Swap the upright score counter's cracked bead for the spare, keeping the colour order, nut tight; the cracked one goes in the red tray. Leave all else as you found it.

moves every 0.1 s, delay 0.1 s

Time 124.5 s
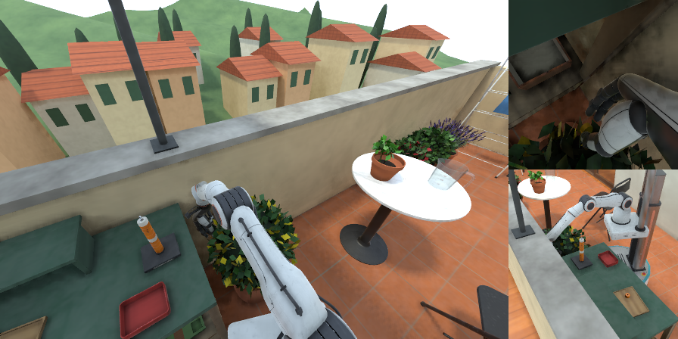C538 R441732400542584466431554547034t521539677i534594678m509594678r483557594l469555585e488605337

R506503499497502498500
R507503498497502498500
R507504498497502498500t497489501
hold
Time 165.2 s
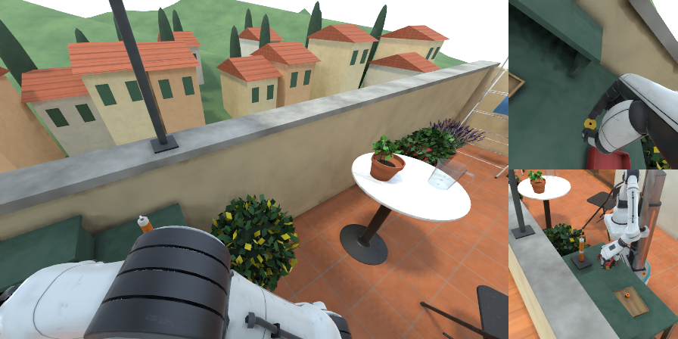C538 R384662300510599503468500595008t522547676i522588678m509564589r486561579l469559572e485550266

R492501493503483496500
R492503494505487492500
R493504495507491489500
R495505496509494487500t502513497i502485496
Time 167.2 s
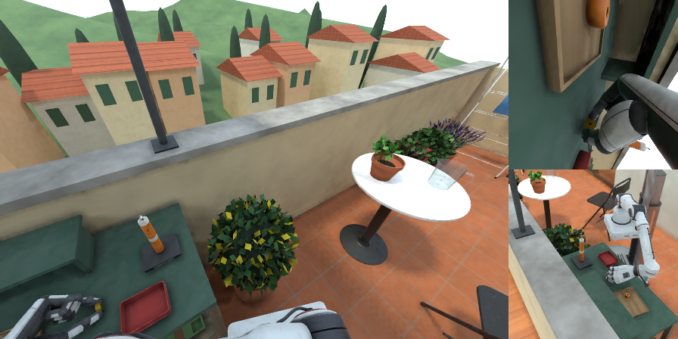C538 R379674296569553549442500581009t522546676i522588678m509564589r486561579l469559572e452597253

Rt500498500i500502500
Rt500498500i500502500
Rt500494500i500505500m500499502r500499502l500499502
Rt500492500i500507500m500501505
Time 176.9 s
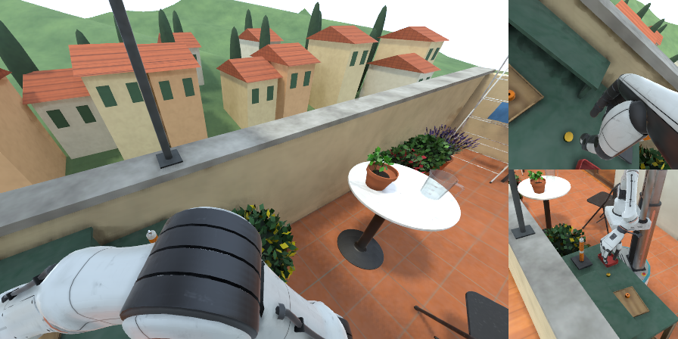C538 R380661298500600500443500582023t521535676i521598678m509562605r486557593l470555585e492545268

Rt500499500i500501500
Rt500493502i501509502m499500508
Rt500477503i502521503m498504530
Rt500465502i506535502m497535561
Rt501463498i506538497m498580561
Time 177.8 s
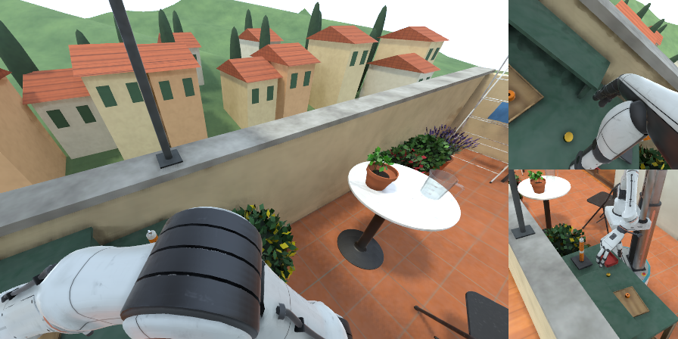C538 R380661298500600500443500582136t521486676i532647678m508643678r486557593l470555585e493545268

Ri500501500m500505500
hold
R501497501500499500500t500508501i500497501m500496500
R503490504500494500500t500513501i500491501m500490500
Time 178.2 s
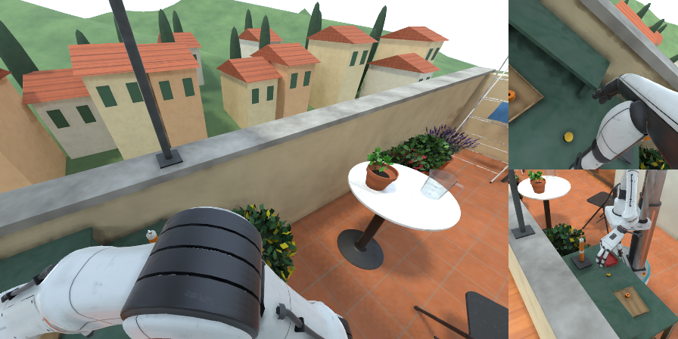C538 R380661298500600500443500582136t521484675i534649677m509649678r486557593l470555585e493545268

R505483506499489500500t500515501i500489501m500488500
R507478508499485500500t500513500i500489500m500488500
R507475509499483500500t500513500i500490499m500488500
R507474511500482501500t500513500i500489500m500488500
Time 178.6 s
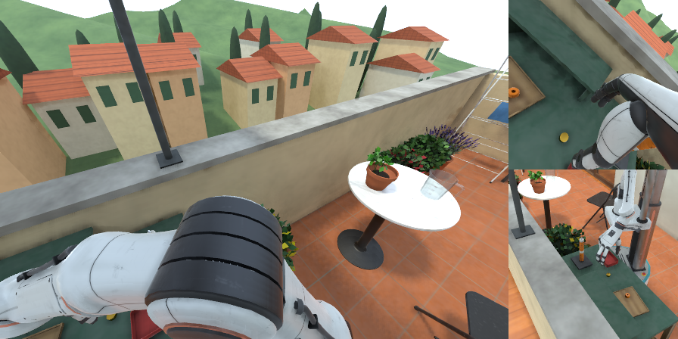C538 R382655300500600500432500573114t521501677i534636678m509636678r486557593l470555585e498542269

R507474511500482501500t500515500i500489500m500488500
R508476511499483500500t500512500i500487500m500488500
R508477512499483500500t500510500i500489500m500488500
R509480513499484500500t500509500i500488500m500488500
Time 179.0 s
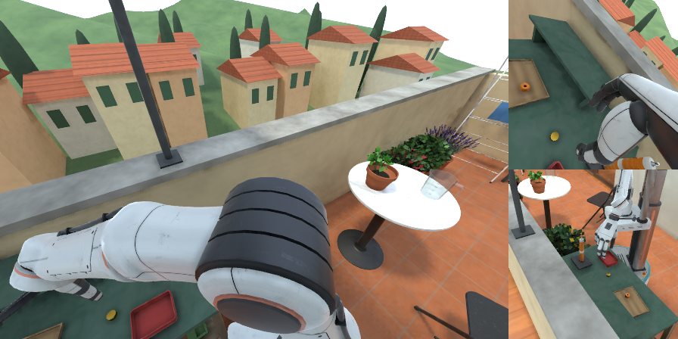C538 R385645304500600500415500552081t521518677i534621678m509620678r486557593l470555585e508538271

R510481514499484501500t500508500i500488500m500488500
R511484515499485500500t500508500i500488500m500488500
R512486517499485500500t500508500i500488500m500488500
R513489519499484500500t500508500i500495500m500495500
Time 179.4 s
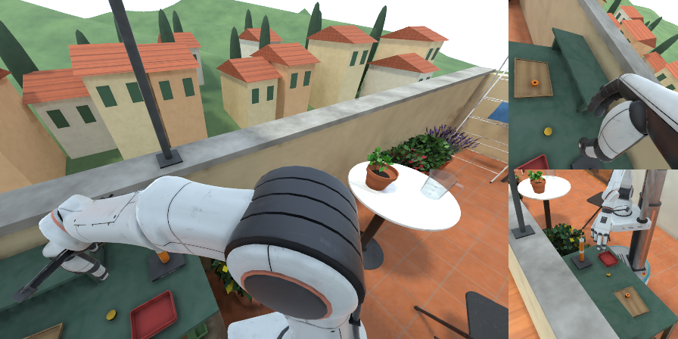C538 R388637310500600500405500530055t521528677i534606678m509604678r486557593l470555585e513537273

R515490522499483500500t500502500i500495500m500496500
R517492524499483500500t500503500i500497500m500498500
R519495528499482500500l500500499
R521499531499482500500t500501500
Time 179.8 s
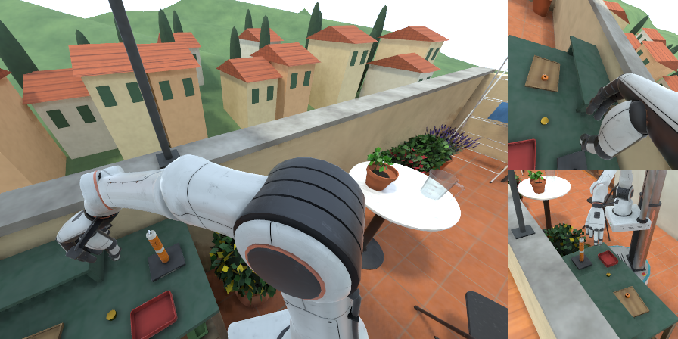C538 R394633319500600501400500505042t521534677i534598678m509597678r486557593l470555585e514537276

R523501534499482500500t500503500i500498500m500498500
R525503535499482500500t500501500i500499500m500499500l501500500
R525504534499483499500m500501500
R522504531499485499500m500501500
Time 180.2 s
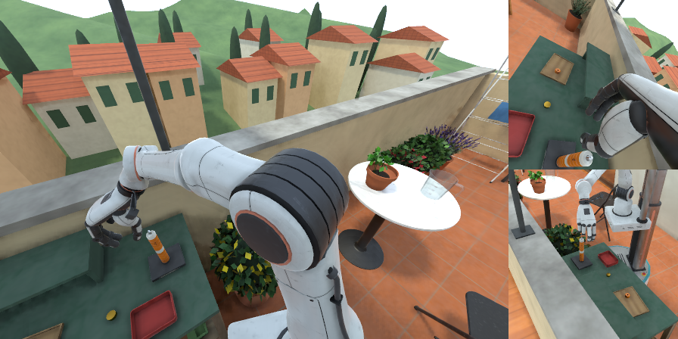C538 R404633334499600501403499477037t521537677i534595678m509595678r486557593l469555584e512539284

R516503523499489499500
R511502514499493498500
R506501505500496498500
hold
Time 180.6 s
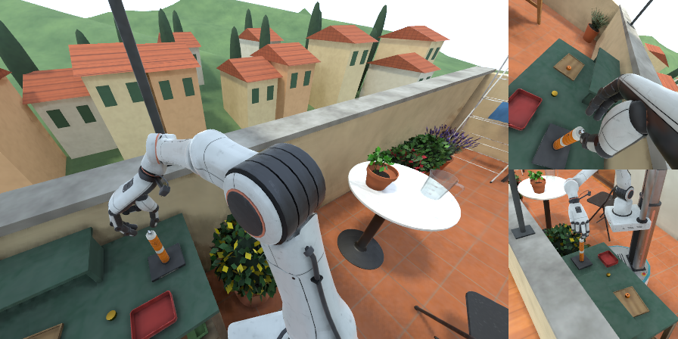C538 R410634344499600499408499461038t521537677i534596678m509596678r486557593l470555584e509542292

R501499499
hold
R502503500
R505515500500501500500
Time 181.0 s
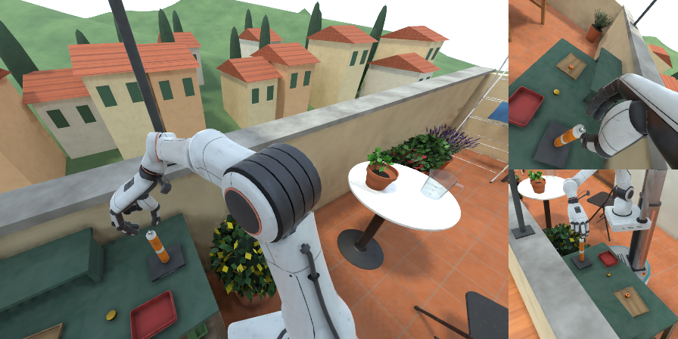C538 R411634344500600500409500460038t521537677i534596678m509596678r486557593l470555584e509542292

R506524500t500505500i500495500m500496500
R504526500t500510500i500489500m500490500
R502519500t500512500i500488500m500488500
R501510499t500503499i500498499m500499499
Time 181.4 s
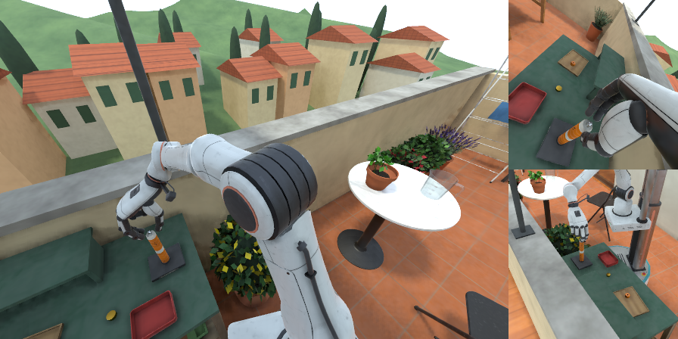C538 R412643345501600500408500460028t521542677i534591678m509592678r486557593l470555584e508543294

Rt500505498i499499498m500500498r500500497l500500498
Rt501510497i499497498m500499498r500500496l501500496
Rt501510497i499495499m500496499r500500496
Ri499494499m500495499r500500496l501501496
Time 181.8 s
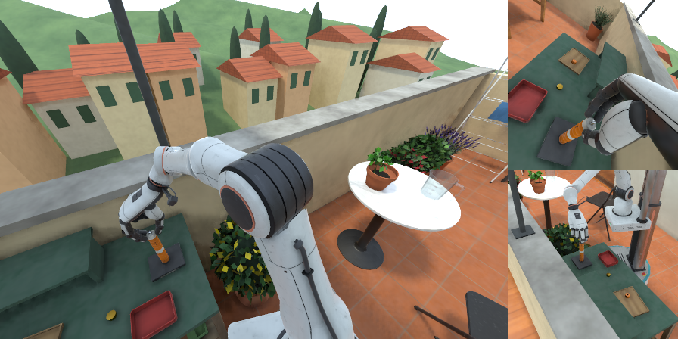C538 R412646345500600500408500460022t521546676i534589678m509589677r486557591l470555582e507544294

R501495499t501509497i499493498r500500496l501501496
R501485499r500501496
R501474500r500501496l500501497
R501465500r500501496l500501497
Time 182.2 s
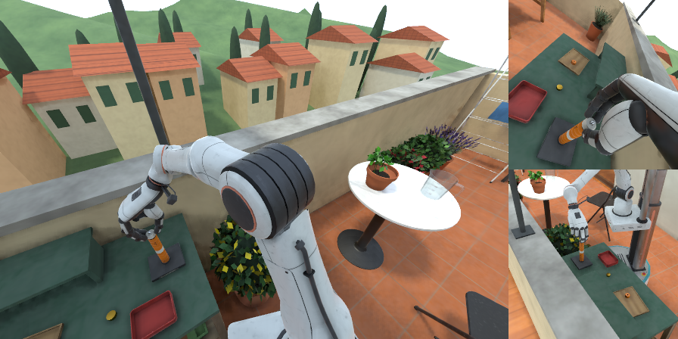C538 R412643344500600500408500460021t521546676i534588678m509589677r486557586l471557577e508543294

R500464502
R496473506r499501497l500501497
R491486514
R483496525r499502498l500501498
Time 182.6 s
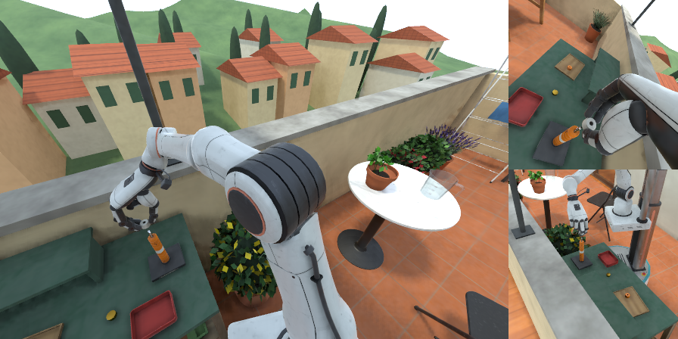C538 R411630346500600500408500460021t521546676i534587678m509588677r486558582l470558574e509542292

R478503533
R477510535
R479517532t502510498r500502499l500501500
R485527523
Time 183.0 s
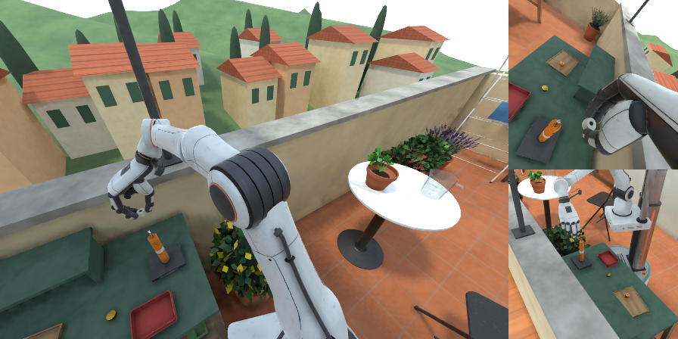C538 R402631358501600499408501460021t521546676i534587678m509588677r486560580l469559572e500551303

R492538514
R497545506
R501551501
R502553499
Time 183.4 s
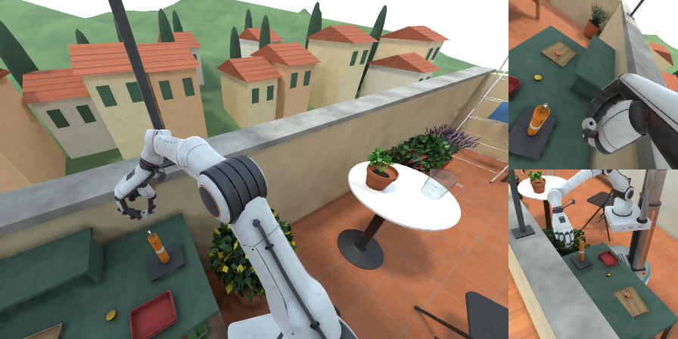C538 R397646366501600499408501460021t521546676i534588678m509588677r486561580l469560572e493559311

R502553498
R502552498
R502552499
R502550499
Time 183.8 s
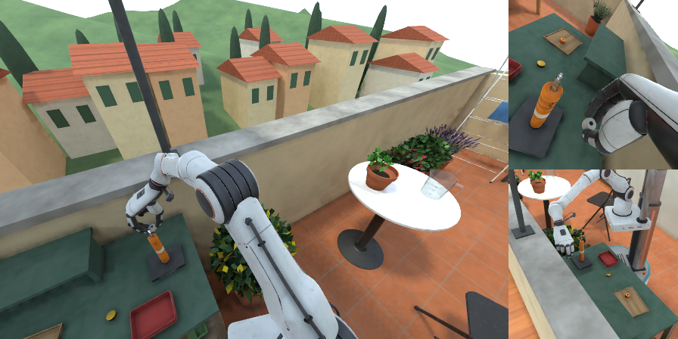C538 R397669366501600499408501460021t521546676i534588678m509588677r486561580l469560572e490565315

R502545499
R502534499
R502523499
R502515499
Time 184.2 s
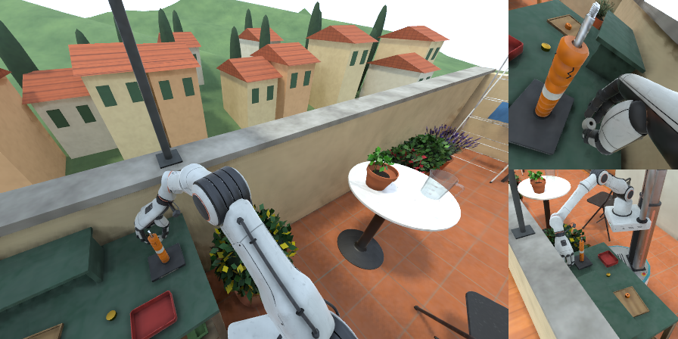C538 R397688366501600499408501460021t521546676i534588678m509588677r486561580l469560572e486573319

R501510499
R501504499
hold
hold
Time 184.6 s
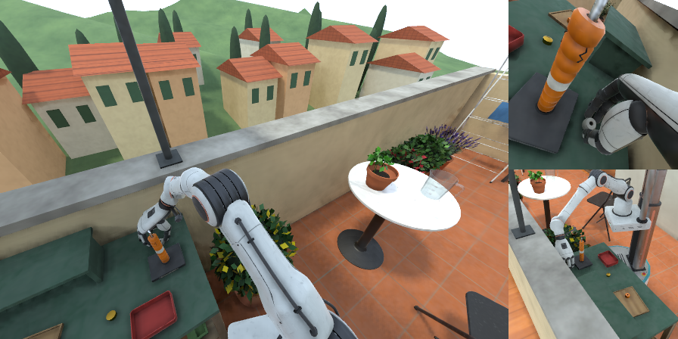C538 R397693366501600500408500460021t521546676i534587678m509588677r486561580l469560572e485575320

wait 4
R500499499
hold
R501499499
hold
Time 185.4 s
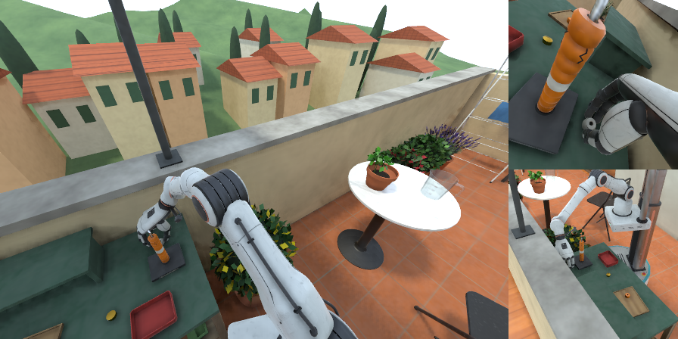C538 R397693366500600500408500460021t521546676i534587678m509588677r486561580l469560572e485575320

Rt502509498i499495499
Rt501504499i500498499m500498499
Rt500499500i500501500m500501500
R501498499t500499500i500501500
Rt500498500i500502500m500502500
Rt500498500i500502500m500503500
Rt500495500i500504500m500505500r500500501l500500501
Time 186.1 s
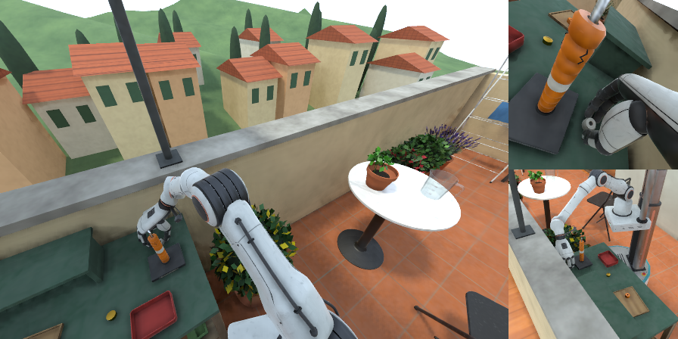C538 R397693366500600500408500460024t521544676i534589678m509590677r486561580l469560572e485574320

R501491500t500494500i500505500m500505500r500500504l500500504
R501480500r500497508l501497507
R501465499i499503500r500498505l501496508
R501455499t500499500r500497508
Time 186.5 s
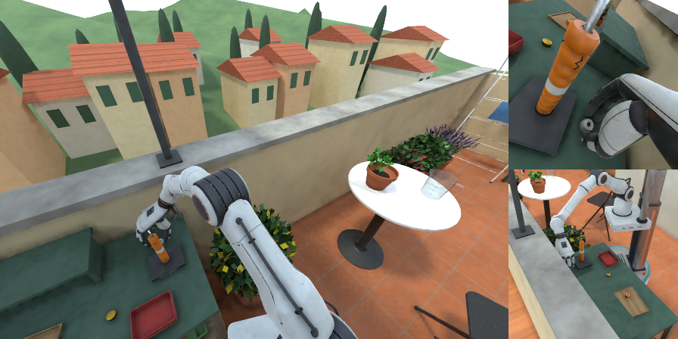C538 R397689366500600500408500460036t521538676i534594678m509595677r486560584l469559576e486573319

R500449500r500497505l500500502
R500448500r500498505l501500502
R501447499r500500503l501500502
R502446498l501500502
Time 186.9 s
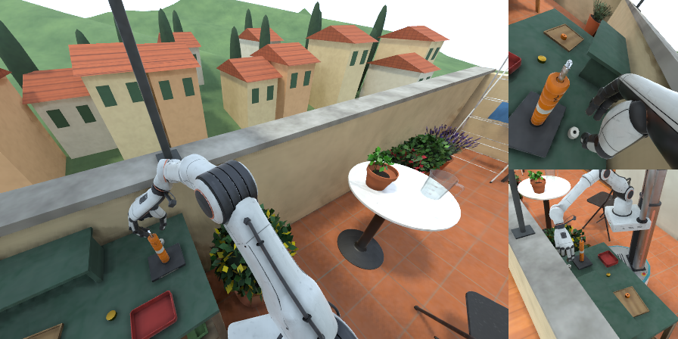C538 R397669366500600500408500460037t521537676i533596678m509596677r486556592l469556582e490564314

R505448494l501500502
R508450489
R514455480
R519462472
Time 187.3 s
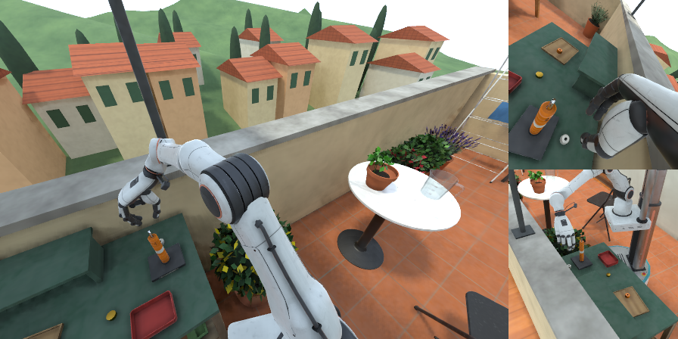C538 R399647363500600500408500460037t521537676i533596678m509596677r486557594l470556584e496556308

R523473466
R525483464
R522492469
R515497478
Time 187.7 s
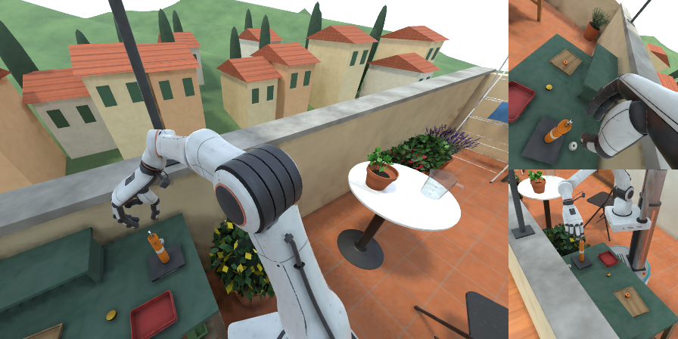C538 R408635350499600501408500461037t521537676i533596678m509596677r486557594l470556584e506545296

R508499489
R503499496
hold
R501500499
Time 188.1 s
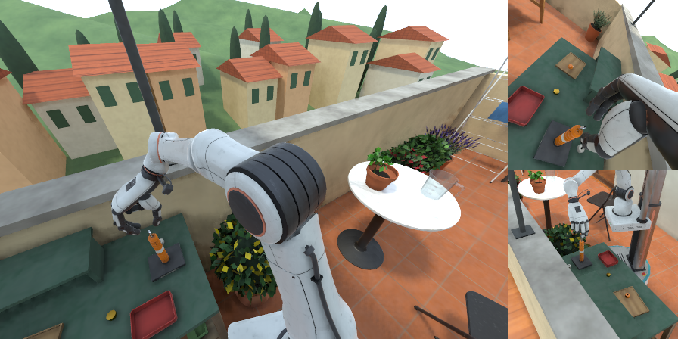C538 R412634345500600500408500460037t521537676i533596678m509596677r486557594l470556584e510542292

hold
R502507499
R502516500
R501526500
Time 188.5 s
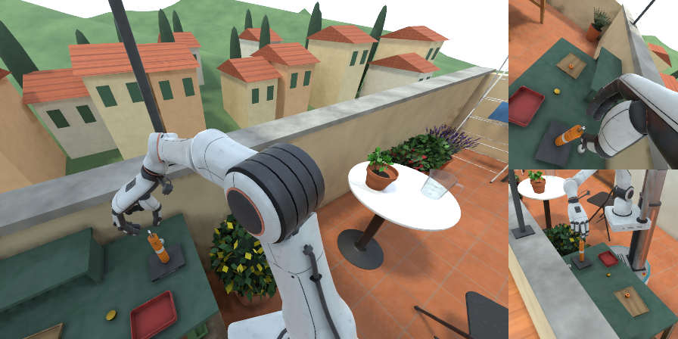C538 R412635344500600500408500460037t521537676i533596678m509596677r486557594l470556584e509542292

R501531499t500501500i500499500
R502529499t500506500i500494500m500494500
R502519499t500511500i500489500m500489500
R501509499t500511500i500489500m500489500
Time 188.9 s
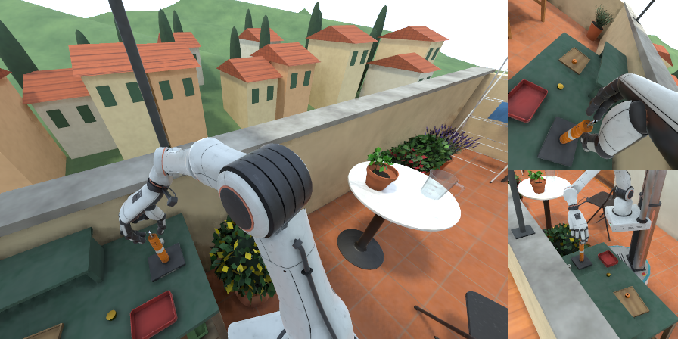C538 R412648344501600499408501460034t521539676i533594678m509595677r486557594l470556584e507544295

Rt501500500i500501500m500501500
Rt501503498i500502499m500502499r500500497l500500498
Rt501508496i499499498m500500498r500500496l500500496
Rt500509497m500497498r500500496l501500496
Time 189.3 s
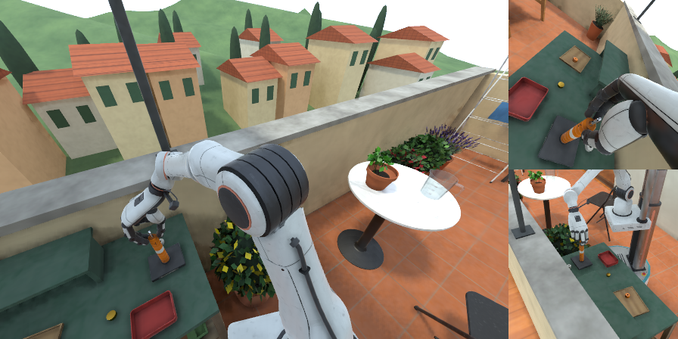C538 R412650344500600500408500460024t522544676i534590678m509590677r486557593l470556584e506544295

Rt500507499i499496499m500496499r500500496l501501496
R501490500t500503500i500497500m500497500r500500496l501501496
R501479500r500500496
R501467499t501504499r500501496l500501497
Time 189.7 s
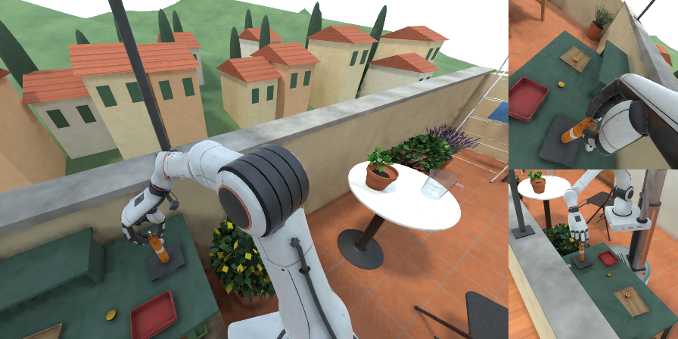C538 R412649344500600500408500460022t521546676i533589677m509590677r486557588l470557578e506544295

R501461499t501506499i499496499m500496499r500501496l500501497
R500467495t501507498r499501496l500501497
R498478489t501509498i499495499m499495498r499501497l500501497
R494490476t501510497r499502498
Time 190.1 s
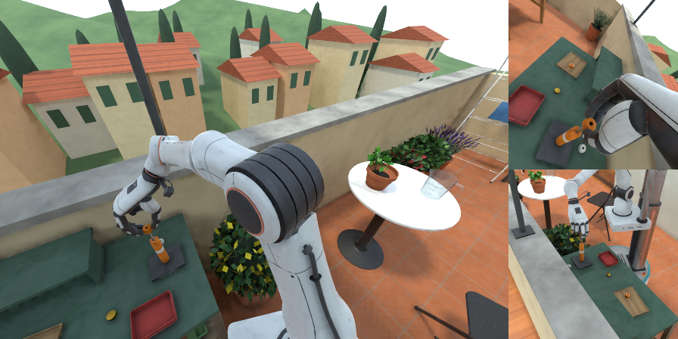C538 R412635344500600500408500460022t521545676i533588678m509589678r486558583l470558575e510542291

R490497464t500506499i500497499m500497499r500502498l500501498
R488502455t500507498i500496498m500497499
R487505451t501508498i499495498r500502499
R488513455t501510498m500496499
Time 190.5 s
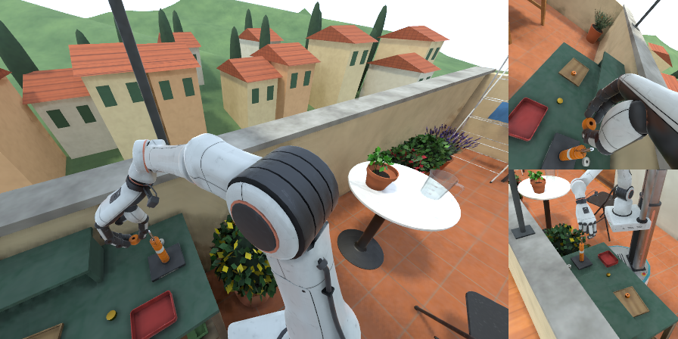C538 R408633330501600500408501460021t521546676i534588678m509588677r486560580l469559572e512539285

R490522461
R494534474i499494499
R497544484m500495498
R500551493
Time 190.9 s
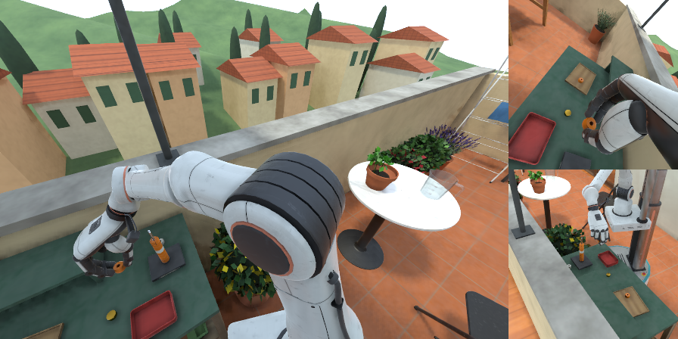C538 R403643314501600500408501460020t521547676i534589678m509588677r486561580l469559572e511539281

R501552498
R502553500
R502553500
R502552501
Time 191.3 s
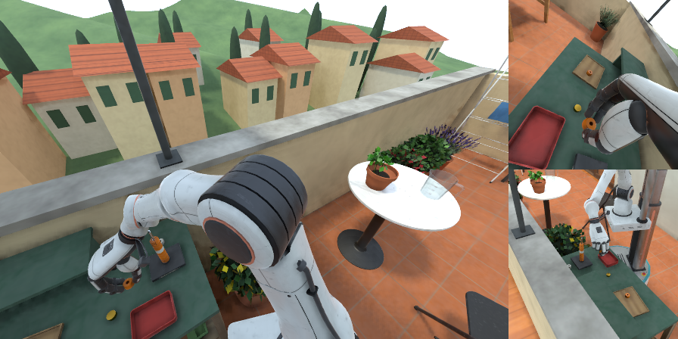C538 R402665311501600499408501460020t521546676i534588678m509588677r486561580l469559572e502543286

R502550501
R502540501
R502529500
R502520500
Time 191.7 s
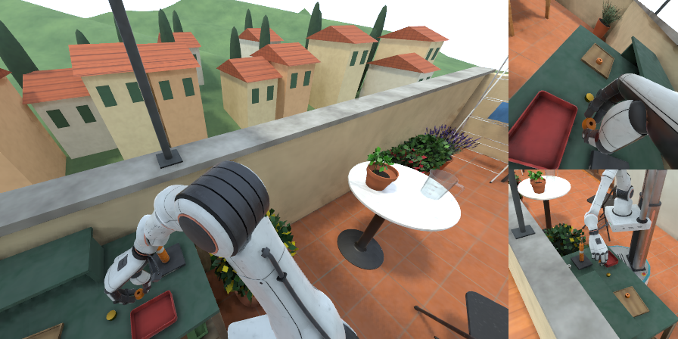C538 R402686311501600499408501460020t521546676i534588678m509588677r486561580l469559572e493550292

R501514500
R501508501t502508498i499495499m500496499
Rt501506498i499496499m500497499r499501499
Rt501507498
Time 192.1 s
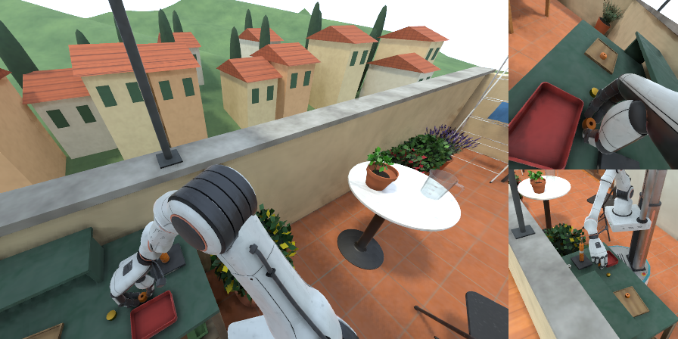C538 R402693312500600499408500460020t521546676i534588678m509588677r486561580l469559572e489553294

Rt501506498
Ri499497499m500498499
Rt500502500i500499500m500499500
R501499499t500500501i500501500m500501500
Rt500499500i500501500m500501500
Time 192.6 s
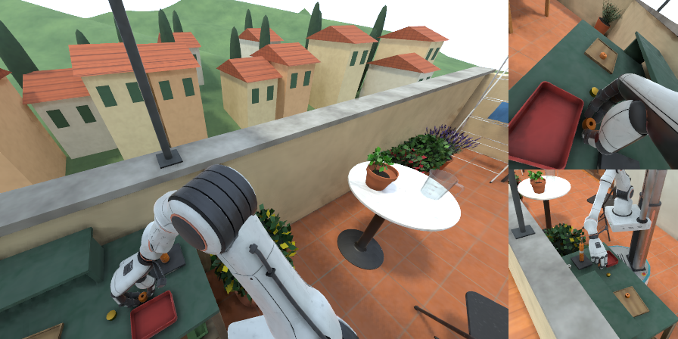C538 R402693312500600500408500460022t521545676i534588678m509588677r485561579l469559572e489553294

R501499500t500499500i500502500m500502500
Rt500498499i500502500m500503500
R500498500t500495500i500505500m500505500r500500501l500500501
R501490499t500494500i500506500m500505500r500499502l500499502
